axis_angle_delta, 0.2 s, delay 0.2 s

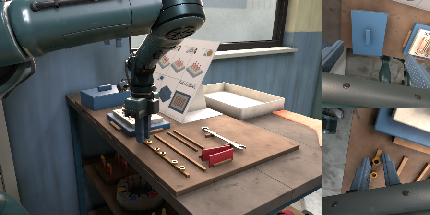R 417 -75 36, 0 0 -100, 87 50 0, 23. L 498 321 266, 0 0 -100, 0 -100 0, 110. Base. Camera 79 -711 355, 50 81 -31, 85 -53 0

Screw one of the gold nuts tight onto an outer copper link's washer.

right position: 0.0 0.0 0.0; gripper: 0.9
left position: 0.0 0.0 0.0
base: 0.0 0.0 0.0
